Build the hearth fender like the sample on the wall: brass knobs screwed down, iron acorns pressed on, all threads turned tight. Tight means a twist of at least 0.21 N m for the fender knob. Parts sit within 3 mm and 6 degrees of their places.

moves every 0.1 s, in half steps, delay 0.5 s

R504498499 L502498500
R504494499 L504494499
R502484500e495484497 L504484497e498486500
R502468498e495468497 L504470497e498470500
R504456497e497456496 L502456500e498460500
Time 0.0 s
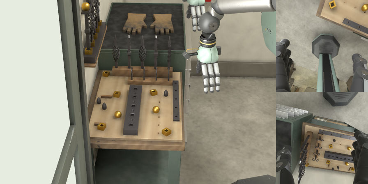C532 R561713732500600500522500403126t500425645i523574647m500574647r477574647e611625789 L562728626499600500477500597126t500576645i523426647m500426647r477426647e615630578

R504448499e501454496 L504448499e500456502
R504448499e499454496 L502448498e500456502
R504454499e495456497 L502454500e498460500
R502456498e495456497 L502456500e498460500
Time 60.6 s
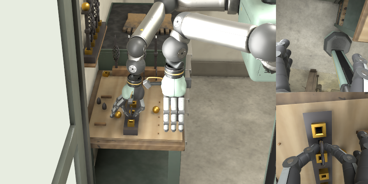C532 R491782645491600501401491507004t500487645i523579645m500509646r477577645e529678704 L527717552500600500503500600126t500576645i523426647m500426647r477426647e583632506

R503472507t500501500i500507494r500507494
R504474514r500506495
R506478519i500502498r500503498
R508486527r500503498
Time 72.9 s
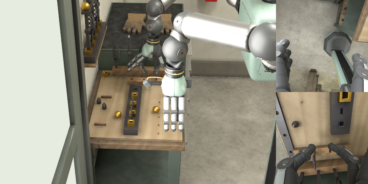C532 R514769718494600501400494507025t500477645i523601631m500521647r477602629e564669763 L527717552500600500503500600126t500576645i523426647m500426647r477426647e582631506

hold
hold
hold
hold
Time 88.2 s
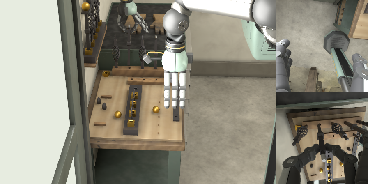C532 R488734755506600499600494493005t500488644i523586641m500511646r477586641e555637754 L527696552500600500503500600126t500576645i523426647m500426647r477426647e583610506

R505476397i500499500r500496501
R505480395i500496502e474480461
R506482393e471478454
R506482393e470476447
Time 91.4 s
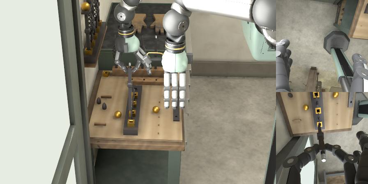C532 R489723636506600499599494491005t500488644i523578645m500511646r477577645e532627691 L527696552500600500503500600126t500576645i523426647m500426647r477426647e583610506

R512522497
R510532498
R504536500
R503536501
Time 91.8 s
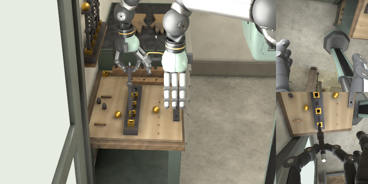C532 R489723637506600499599494491005t500488644i523578645m500511646r477577645e532627691 L527696552500600500503500600126t500576645i523426647m500426647r477426647e583610506

R502532504
R503524503
R503518503
R503514503
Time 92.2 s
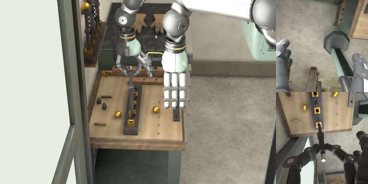C532 R491729636506600499599494491005t500488644i523578645m500511646r477577645e531631691 L527696552500600500503500600126t500576645i523426647m500426647r477426647e583610506

R503514503
hold
hold
hold
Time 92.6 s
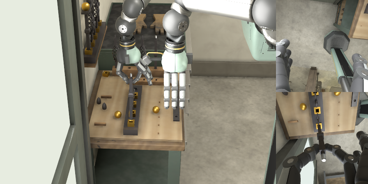C532 R491736636506600499599494491005t500488644i523578645m500511646r477577645e530635691 L526696552500600500503500600126t500576645i523426647m500426647r477426647e583610506

hold
R501506502499500498500
R499516503
R499524503499502498500
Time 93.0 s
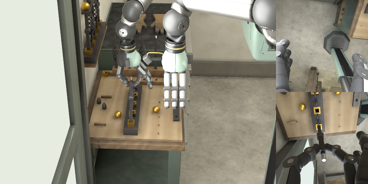C532 R491739636506600499599494491005t500488644i523578645m500511646r477577645e530636690 L527696552500600500503500600126t500576645i523426647m500426647r477426647e583610506

R501530502
R503530503
R503528503
R503516503
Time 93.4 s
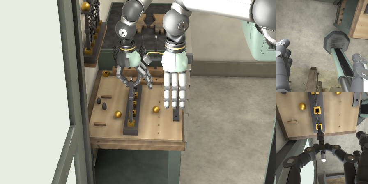C532 R491739636507600499599493491005t500488644i523578645m500511646r477577645e530637690 L527696552500600500503500600126t500576645i523426647m500426647r477426647e583610506

hold
hold
hold
Rt500517491m500472484
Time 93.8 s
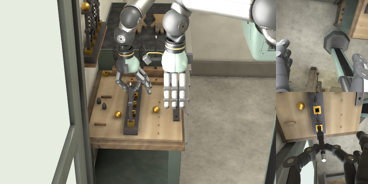C532 R490746636508600499599492491005t500488644i523578645m500511646r477577645e529641689 L526696552500600500503500600126t500576645i523426647m500426647r477426647e583610506

R503500503t500506498m500490496
Rt500499500m500500501
Rm500501500
Rt500499500
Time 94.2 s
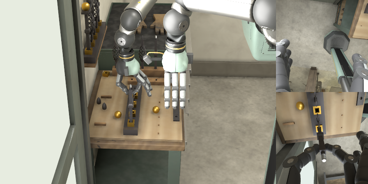C532 R490748636507600499599492491005t500488644i523578645m500511646r477577645e529643689 L527696552500600500503500600126t500576645i523426647m500426647r477426647e583610506

R503498501t500499500m500500499
R503486501t500497500i500503499m500502499r500503499
R503474503t500492500i500510495m500507500r500510495
R503470503t500488500i500516491m500510500r500516491
R505470502t500491500i500515491r500514492e504478498
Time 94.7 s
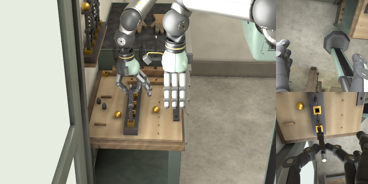C532 R490748636508600499599492491009t500486644i523578645m500513647r477577645e529643689 L527696552500600500503500600126t500576645i523426647m500426647r477426647e583610506

R504472505i500513491r500511493
R502472505i500510493r500508494
R502474510r500508494
R503476516i500504497
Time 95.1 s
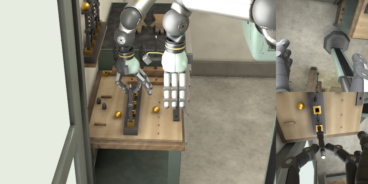C532 R490745636508600499599492491015t500483644i523581644m500516646r477581643e529641689 L526696552500600500503500600126t500576645i523426647m500426647r477426647e583610506

R502482525r500504497
R501490532t500500501
R502494539
R501498543
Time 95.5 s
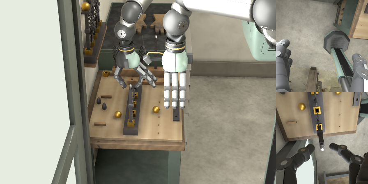C532 R490739636508600499599492491031t500475644i523600631m500524646r477597633e530636690 L527696552500600500503500600126t500576645i523426647m500426647r477426647e583610506

R500496561499502503500
R498496581
R497494597
R498496606
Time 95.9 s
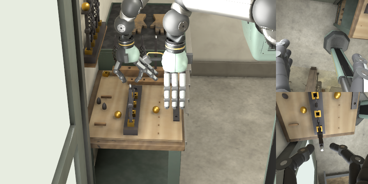C532 R490736641508600499599492491032t500474644i523602630m500524646r477603629e530634694 L527696552500600500503500600126t500576645i523426647m500426647r477426647e583610506

R498496606498502501500e521488569
R498494606499502503500
R499494603
R497494604
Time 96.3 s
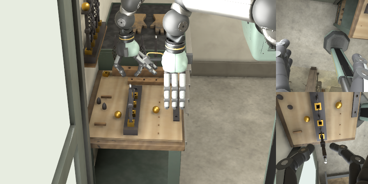C532 R489735653506600498599494490032t500474645i523602629m500524646r477603629e532632706 L527696551500600500503500600126t500576645i523426647m500426647r477426647e583610506

R497496604498502501500
R495496605e529512562
R495496605501502502500e526518554
R497496604501502502500e526508543
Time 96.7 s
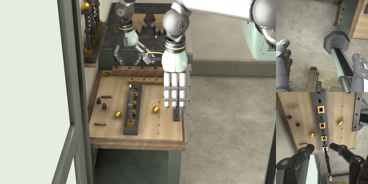C532 R488735676506600498599494489032t500474645i523602629m500524646r477603629e537630722 L527696552500600500503500600126t500576645i523426647m500426647r477426647e583610506

R496496602
R495494603
R493494593499500503500
R492496582e511518521
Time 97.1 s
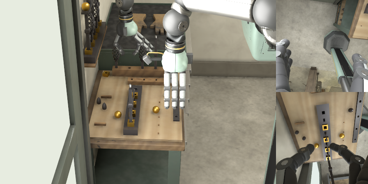C532 R487734702505600497599495488032t500474645i523602629m500524646r477603629e545631740 L527696552500600500503500600126t500576645i523426647m500426647r477426647e583610506

R492498576
R487500571
R480498565
R475500563502498499500
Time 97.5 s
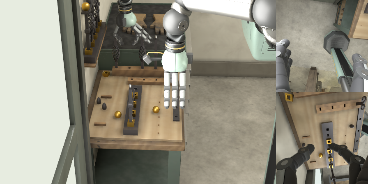C532 R486733721504600497599495487032t500474645i523602629m500524646r477603629e549632746 L527696552500600500503500600126t500576645i523426647m500426647r477426647e583610506

R468504557503494497500
R461508552503494497500
R457510543504494498500
R462508532504496498500
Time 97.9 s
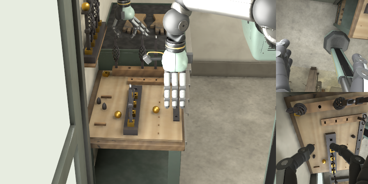C532 R483733741503600496599496488032t500474645i523602629m500524646r477603629e551635749 L527696552500600500503500600126t500576645i523426647m500426647r477426647e583610506

R477502517
R493498503503498501500
hold
hold
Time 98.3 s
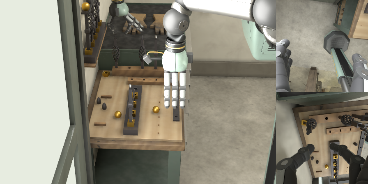C532 R476735753506600498599494491032t500474645i523602629m500524646r477603629e541641737 L527696552500600500503500600126t500576645i523426647m500426647r477426647e583610506

R507498501
hold
R504508500t500504500m500497501
R505522502t500506500m500496501
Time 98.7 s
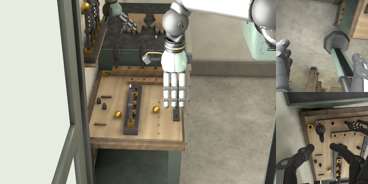C532 R471736756507600500600493494032t500474645i523602629m500524646r477603629e537645731 L526696552500600500503500600126t500576645i523426647m500426647r477426647e583610505

R509534505498502501500m500495500
R510540507t500506500m500494500
R509538505t500506500m500494500e494538492
R505532502t500506500m500495500e492536486
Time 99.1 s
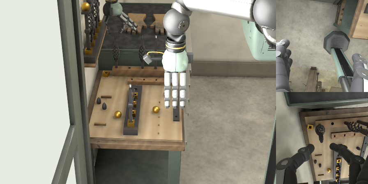C532 R471735756507600500600493493032t500474645i523602629m500524646r477603629e537645731 L527696552500600500503500600126t500576645i523426647m500426647r477426647e583610506

R504524498t500506500m500494500e495532483
R504514498t500506500m500494500e493520488
R505506498t500506500m500494500e496514491
Rt500505497m500491496
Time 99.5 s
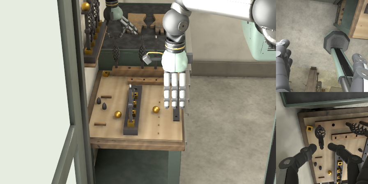C532 R472743758507600499600493493019t500481645i523602629m500518647r477603629e537651731 L527696552500600500503500600126t500576645i523426647m500426647r477426647e583610506

Rt500514493i500496503m500477488r500497503
Rt500522487i500494505m500465477r500494505
Rt500525486i500494505m500463476r500493506
Ri500494505r500494505
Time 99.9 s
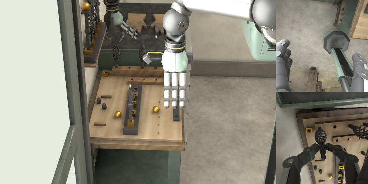C532 R472748758507600499600493493009t500486645i523602629m500513647r477603629e536654730 L527696552500600500503500600126t500576645i523426647m500426647r477426647e583610506

R506484499i500494505r500494505
R506462499i500493505r500493505
R506440499i500494504
R507428497
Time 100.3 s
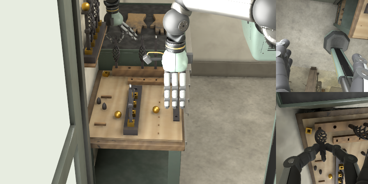C532 R472749758507600499600493493005t500488644i523598633m500511646r477599633e536655730 L527696552500600500503500600126t500576645i523426647m500426647r477426647e583610506

R520432487i500496502r500497502
R536438471501504502500i500496502r500496502
R550448450499504503500i500496502
R557456431497504503500i500495502r500497501
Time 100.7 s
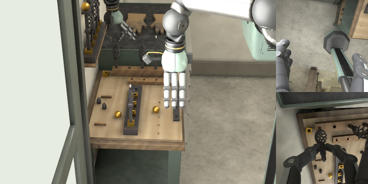C532 R472745758507600499600493493005t500489644i523592638m500511646r477592638e537652731 L526696552500600500503500600126t500576645i523426647m500426647r477426647e583610506

R553466416i500495502r500496502e542466541
R539472404500502500500i500495502r500495503
R526478395i500496502r500495503
R518480392e489482479
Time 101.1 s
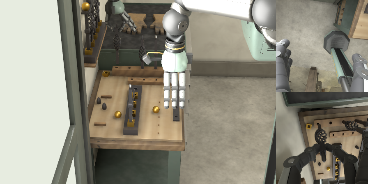C532 R474732755506600499599494491005t500489644i523586641m500511646r477588641e542640739 L526696552500600500503500600126t500576645i523426647m500426647r477426647e583610505

R515482393499498498500e482478469
R514482398e478472459
R516482397499498498500e476474454
R513482396e472482451
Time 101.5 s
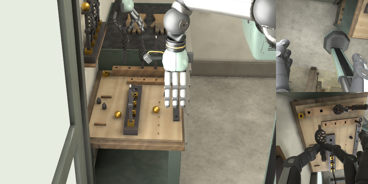C532 R484724738503600498599496489005t500489644i523580644m500511646r477583643e552632750 L527696552500600500503500600126t500576645i523426647m500426647r477426647e583610506

R512482397500498500500
R510484398499498498500e472484440
R511488399499498498500e474478435
R510488402e474484435
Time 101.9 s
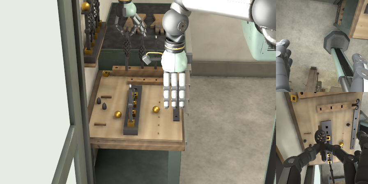C532 R487721712504600499599496489005t500489644i523577645m500511646r477580645e548626742 L526696552500600500503500600126t500576645i523426647m500426647r477426647e583610506

R511492406500498500500e475494437
R512498407
R511504410499498498500
R509512422
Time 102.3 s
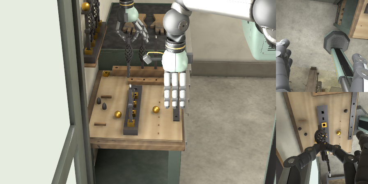C532 R488718692505600499599495491005t500489644i523577645m500511646r477580645e544623734 L527696552500600500503500600126t500576645i523426647m500426647r477426647e583610506

R508520438
R508526457500498500500
R506522473
R505514487500500500500
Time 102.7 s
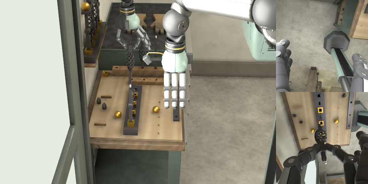C532 R490716671505600499600495492005t500489644i523577645m500511646r477580645e539621720 L527696552500600500503500600126t500576645i523426647m500426647r477426647e583610506

R503506497
hold
hold
hold
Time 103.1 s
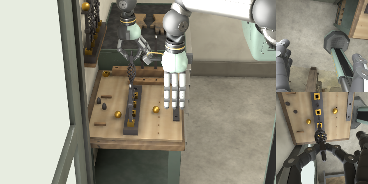C532 R491721656506600499600494493005t500489644i523577645m500511646r477580645e535624709 L526696551500600500503500600126t500576645i523426647m500426647r477426647e583610506

R506508504
R506522504
R504534505
R502538504
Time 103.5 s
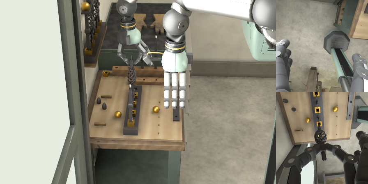C532 R491724654506600499600494493005t500489644i523577645m500511646r477580645e534626707 L527696552500600500503500600126t500576645i523426647m500426647r477426647e583610506

R503534501
R503532503
R503522503
R503518503
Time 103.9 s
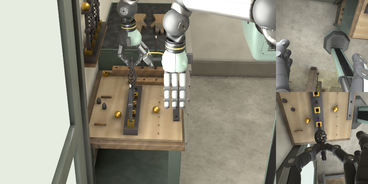C532 R492726654506600499600494493005t500489644i523577645m500511646r477580645e533628708 L527696552500600500503500600126t500576645i523426647m500426647r477426647e583610506

R503514501
R503512501
R502506504
R502500504
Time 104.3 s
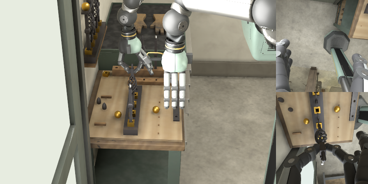C532 R492734654506600499600494493005t500489644i523577645m500511646r477580645e532632707 L526696552500600500503500600126t500576645i523426647m500426647r477426647e583610506

hold
hold
R502506504
R500516504497500499500e497508493
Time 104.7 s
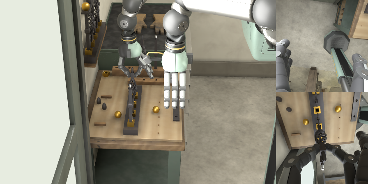C532 R492738654506600499600494493005t500489644i523577645m500511646r477580645e531635707 L527696552500600500503500600126t500576645i523426647m500426647r477426647e583610506

R502524504
R501528502
R503530501
R503528501
R503516503
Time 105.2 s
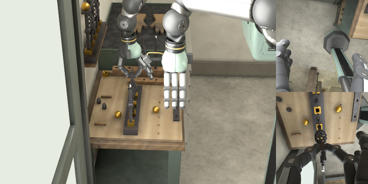C532 R491739654506600499600494493005t500489644i523577645m500511646r477580645e531636707 L527696552500600500503500600126t500576645i523426647m500426647r477426647e583610506

hold
Rm500463475r500500499
hold
Rt500518491m500470483
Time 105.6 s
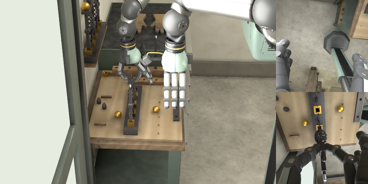C532 R491747654507600498599493493005t500489644i523577645m500511646r477580645e530640706 L526696552500600500503500600126t500576645i523426647m500426647r477426647e583610506

Rt500506498m500489496r500501500
R503498503t500499500m500500501r500500501
Rm500501500
hold
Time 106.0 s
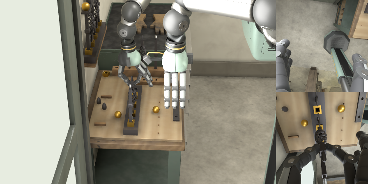C532 R491748654507600498600493493005t500489644i523577645m500512646r477579645e530640706 L527696552500600500503500600126t500576645i523426647m500426647r477426647e583610506

Rt500500499m500500499
R503496503t500497499m500502499
R503486503t500492500i500508496m500506499r500508496
R503476501t500488500i500514492m500510499r500512493
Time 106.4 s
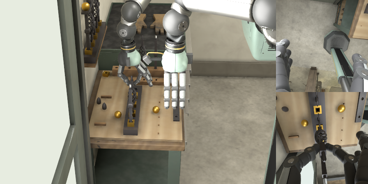C532 R491748654507600498600493493008t500488645i523577645m500513647r477580644e530640706 L527696552500600500503500600126t500576645i523426647m500426647r477426647e583610506

R503472501t500487501i500516490m500511500r500511493
R503470503t500488501i500513491m500511501r500513490
R503470503t500490501i500510493m500509501r500512491
R502472505t500493500r500510492
R500474511500504500500i500505497m500503500
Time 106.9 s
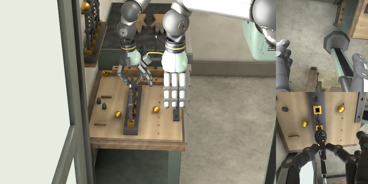C532 R491747654507600498600493493014t500484644i523579645m500516646r477581644e530640706 L527696552500600500503500600126t500576645i523426647m500426647r477426647e583610506

R499480518501506502500i500504497
R495490524501510502500r500502498
R494498531502514504500i500502498
R495504533502514504500i500501499
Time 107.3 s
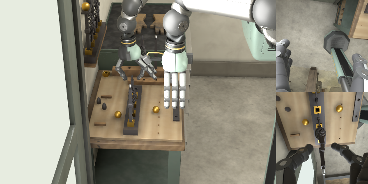C532 R491740654507600498600493493043t500470645i523597633m500530647r477599632e531635707 L527696552500600500503500600126t500576645i523426647m500426647r477426647e583610506

R494508531502512504500
R494510531502514504500
R494510531502514504500
R491512539502518504500
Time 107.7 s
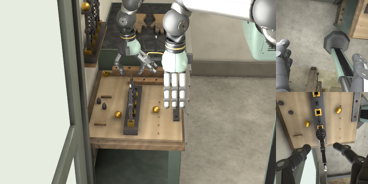C532 R490737657506600498599494488047t500467645i523601630m500532647r477601631e532634710 L527696552500600500503500600126t500576645i523426647m500426647r477426647e583610506

R487518549501524506500
R481526567501532508500e508514534
R476534580502540510500
R471540589500544511500
